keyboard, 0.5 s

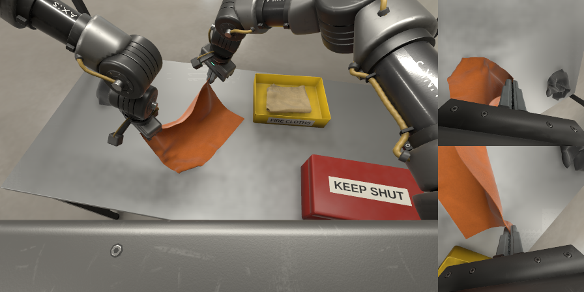R -29 507 554, -26 94 24, -70 -35 63, 2. L -226 503 333, -26 94 23, -70 -34 63, 2. Base. Head 0 61. Camera 675, 0 88 48, 100 0 0

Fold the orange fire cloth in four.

R> a3 r24 w2 i1 e2 j1 x2 L> a9 r38 w8 i1 e2 j1 x2
